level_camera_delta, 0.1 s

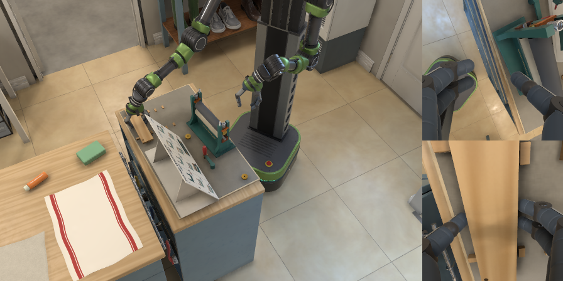R -412 1677 1430, 0 100 0, 88 0 47, 58, tips 0 -38 146, 12 37 147, -12 37 147. L 135 1459 1348, -21 96 -19, -97 -22 -6, 44, tips 0 31 146, 12 -30 147, -12 -30 146. Base. Camera 2571, -2 79 62, 100 2 0

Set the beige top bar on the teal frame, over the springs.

R500500500500500500483t500501499i500494500m500494500 L500500500500500500501t500501500i500500500m500500500 B500500500
